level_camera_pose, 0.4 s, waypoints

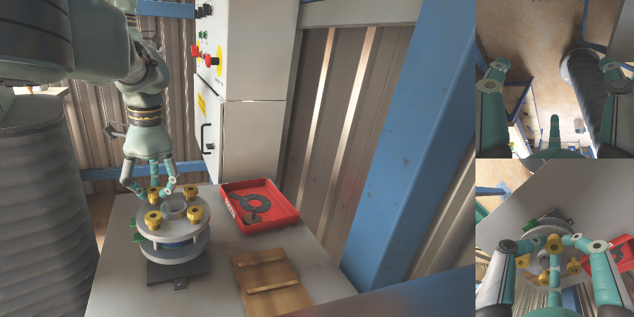R -162 299 449, 0 100 0, 73 0 68, 26, tips 0 -22 145, 18 10 145, -17 10 145. L -372 133 953, 0 100 0, 71 0 -71, 142, tips 0 82 147, 71 -41 147, -71 -41 147. Base. Camera 462, 2 43 90, 100 -5 0
R460575362500600500573500568026t500500500i500500500m500500500 L407533488500600500571500429142t500500500i500500500m500500500 B500500500

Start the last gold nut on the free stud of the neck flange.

R459575362500600500591500542012t500511495i486489491m513493493
